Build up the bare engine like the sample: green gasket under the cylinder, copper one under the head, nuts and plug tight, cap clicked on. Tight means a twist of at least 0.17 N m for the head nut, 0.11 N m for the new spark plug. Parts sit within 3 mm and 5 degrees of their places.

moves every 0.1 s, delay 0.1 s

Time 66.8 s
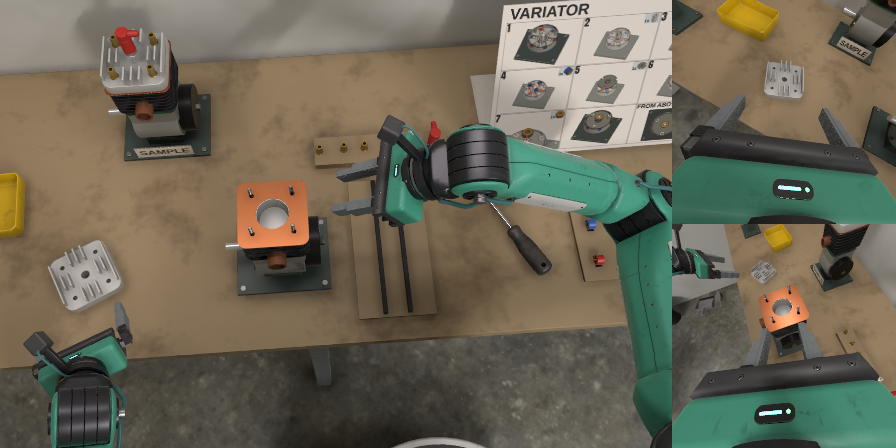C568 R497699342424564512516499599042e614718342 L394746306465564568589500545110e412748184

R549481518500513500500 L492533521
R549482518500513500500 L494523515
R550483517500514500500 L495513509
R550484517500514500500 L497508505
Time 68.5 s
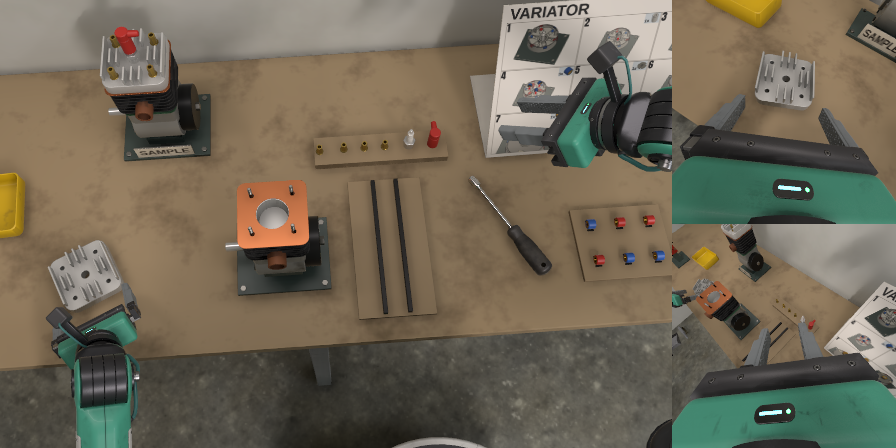C568 R554685362437565544557500582042e663702322 L390764318462564567587501548110e417754192

L499499498
hold
hold
hold
L498506504
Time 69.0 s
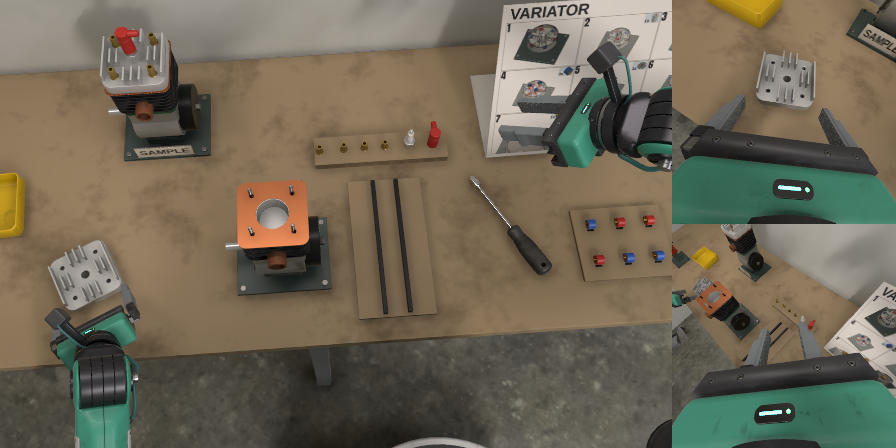C568 R554685362437565544557500582042e663702322 L389764318462564567587501548110e417754191

L495513509500500499500
L493518514
L490517517500499499500
L489513520
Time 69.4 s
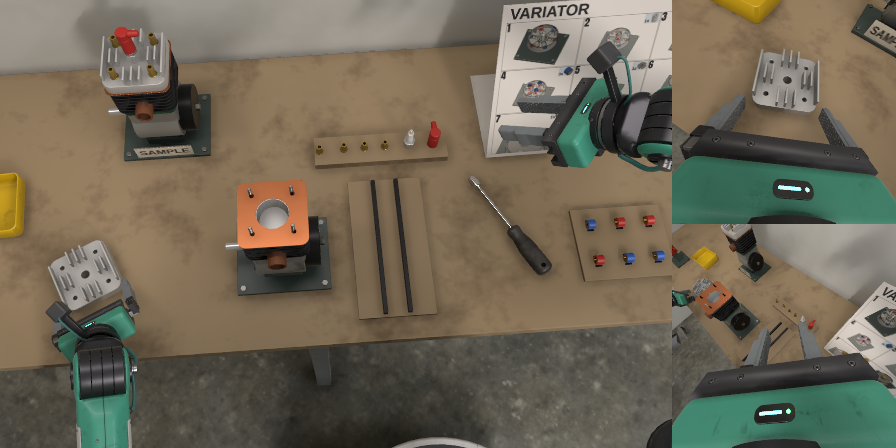C568 R554685362437565544557500582042e663702322 L387770322463564567587500549110e418755194

L488507520
L489503520
L489503518
L491501515
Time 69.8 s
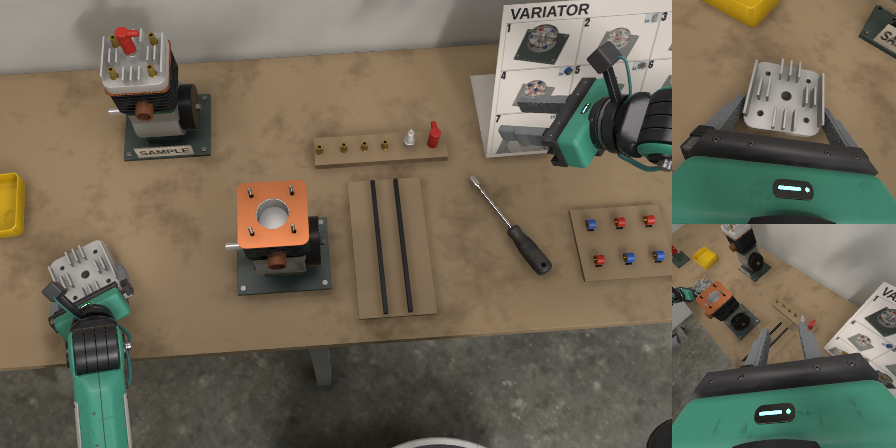C568 R554685362437565544557500582042e663702322 L382773331463565567587500549110e420754203

L493500511
L496499506
hold
hold
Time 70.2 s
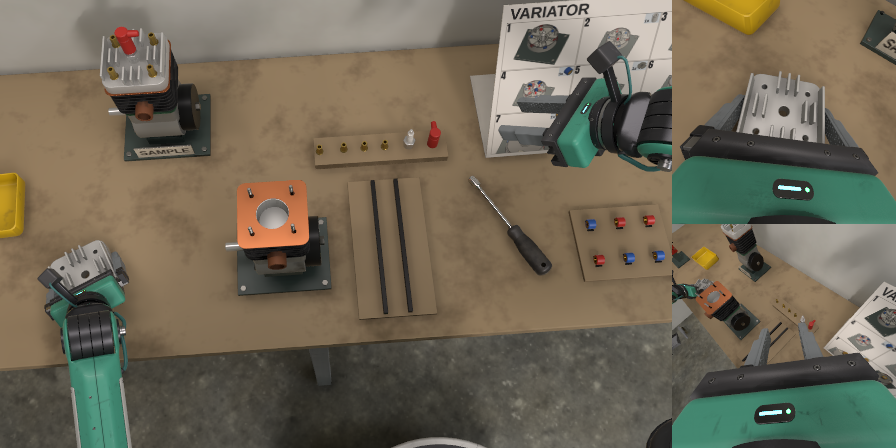C568 R554685362437565544557500582042e663702322 L380774335463565567587500549110e421752209

L500499499501500500460
L500499499500500500460
L500499499500500500460
L500499499500500500490
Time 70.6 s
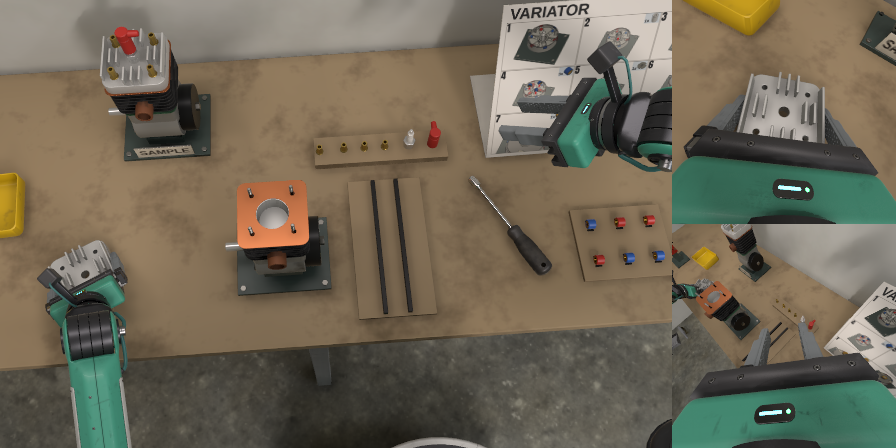C568 R554685362437565544557500582042e663702322 L380774335463564567587499549106e421752209

L500499499500500500490
L500499499500500500490
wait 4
L500489498
L501478497
L504463491501502501500
R501499498 L511455482501504500500
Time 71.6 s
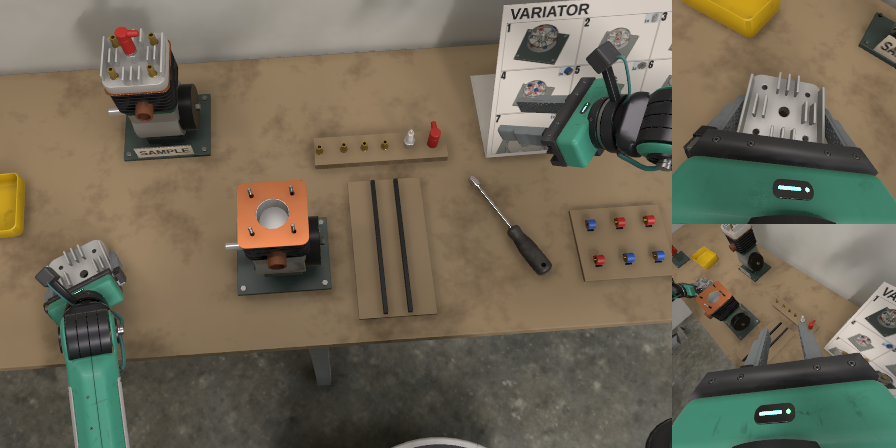C568 R554685362437565544557500582042e663702322 L380771335463565566587500549106e420751209

L519451476501506500500
L527452476501507500500
L534456479501507500500
L538458481500507500500
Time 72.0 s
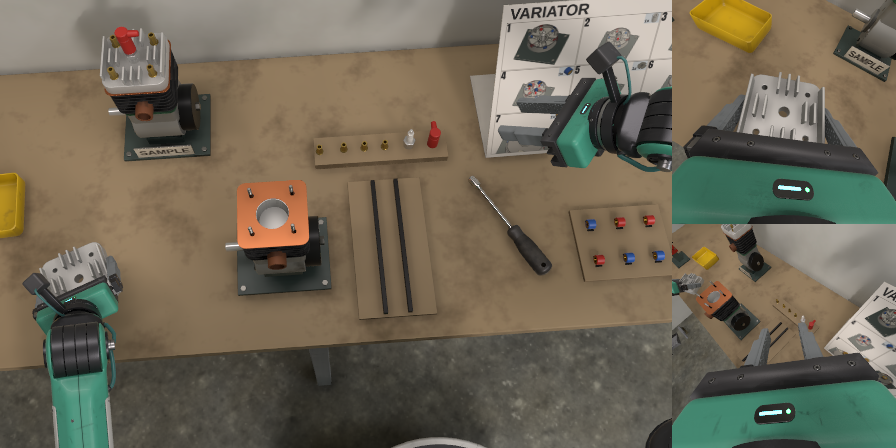C568 R554685362437564544557500582042e663702322 L387753327468565569590499543106e415747201

L542461484500507500500
L544462485501507500500
L548464487501508500500
L549466489501508500500
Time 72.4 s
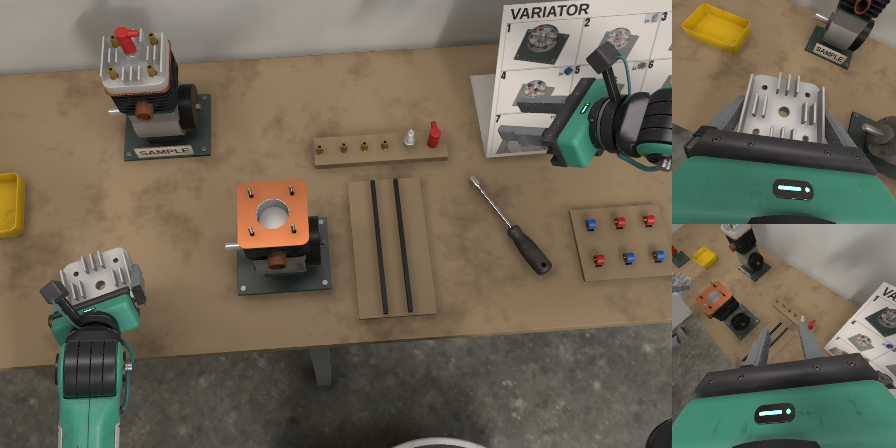C568 R554685362437565544557500582042e663702322 L403738320475565572594499534106e412745198

L551467491501507500500e502497514
L552469492500507500500e503497519
L553469494500507500500
L553470495501507500500
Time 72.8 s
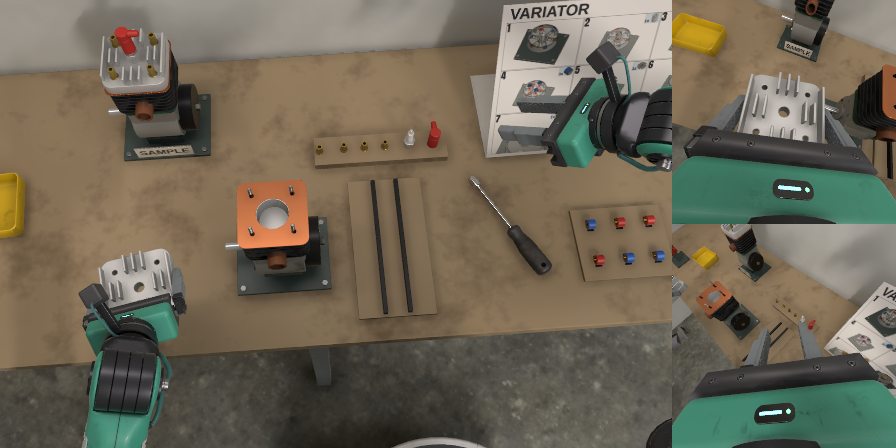C568 R554685362437565544557500582042e663702322 L423725316482565574597499524106e412743203

L554471497501508500500
L555473499501508500500
L555475503501507500500
L554476507500506500500
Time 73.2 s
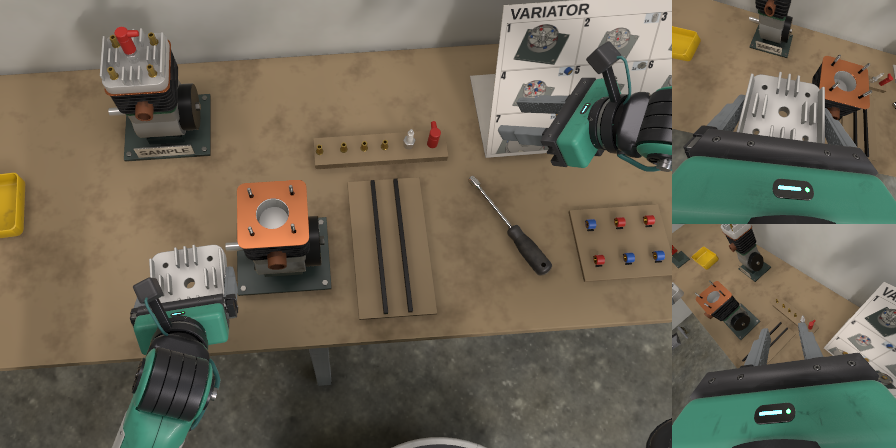C568 R554685362437565544557500582042e663703322 L445714315490565576599499514106e414740214

L550479514500505499500
L544483519
L531489520e519494532
L519494517501501500500
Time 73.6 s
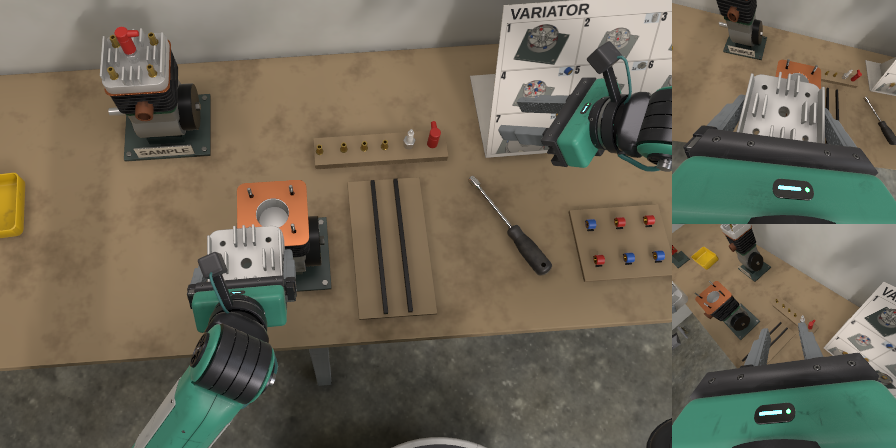C568 R554685362437565544557500582042e663703322 L464707320495565576600499508106e421734231

L508500509
L502504502
L499504497
L500503497
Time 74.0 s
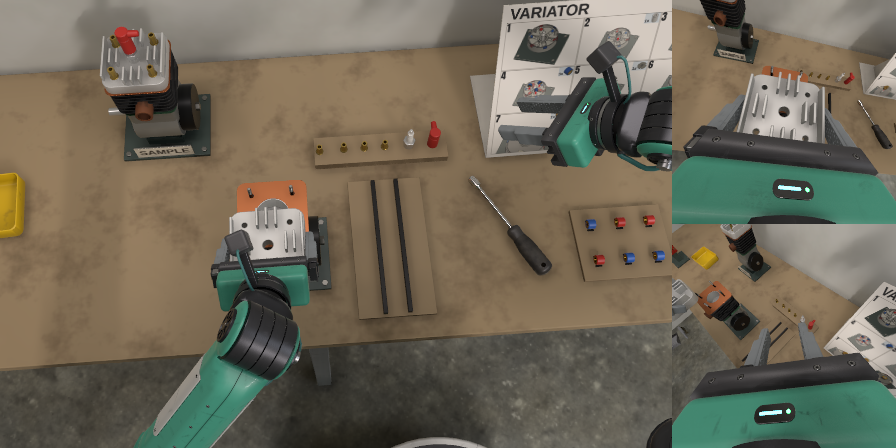C568 R554685362437565544557500582042e663702322 L471707326496565576600499507106e425734236

L500501498
hold
L500498498
L500498498
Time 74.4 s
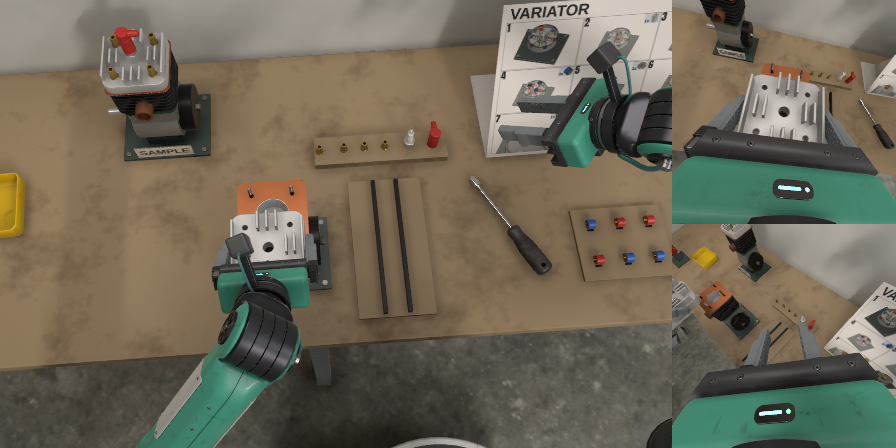C568 R554685362437565544557500582042e663702322 L471709326496565576600499507106e425735235

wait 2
L499498506
L499498516
L499499527501500501500
L498499532
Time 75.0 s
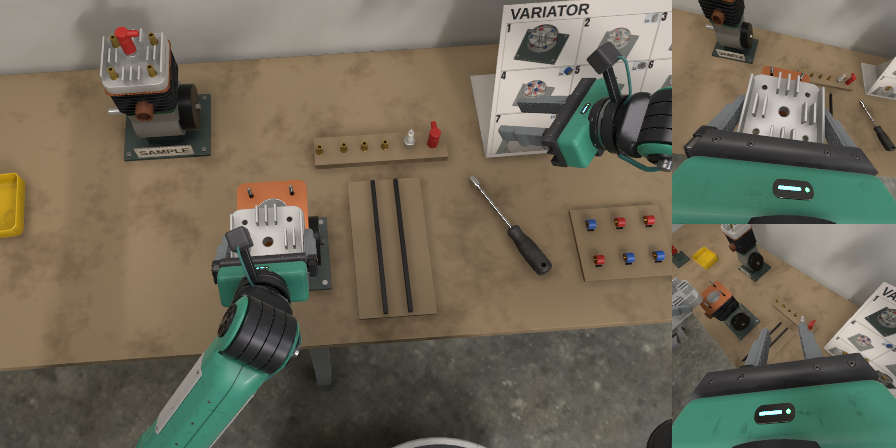C568 R554685362437565544557500582042e663702322 L471709329496565576600499507106e426735237

L497500533
L498500529502500500500
L499504518
L499507507
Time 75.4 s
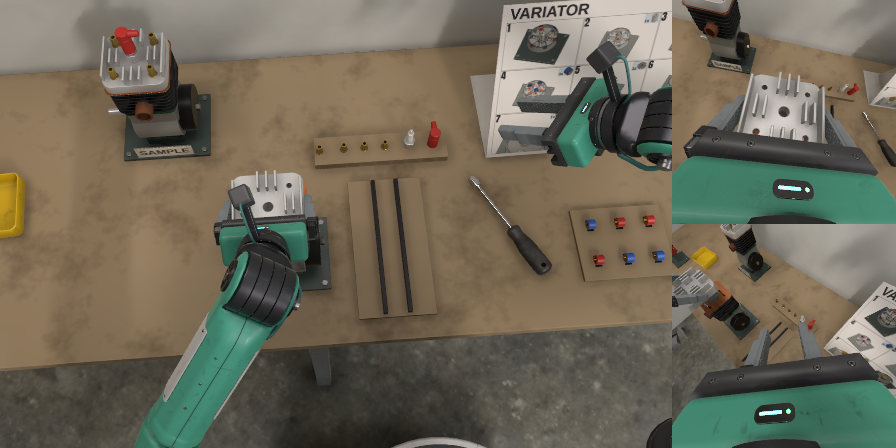C568 R554685362437565544557500582042e663702322 L470710343495564577600500507106e429732242

L500505500
hold
hold
L500497498
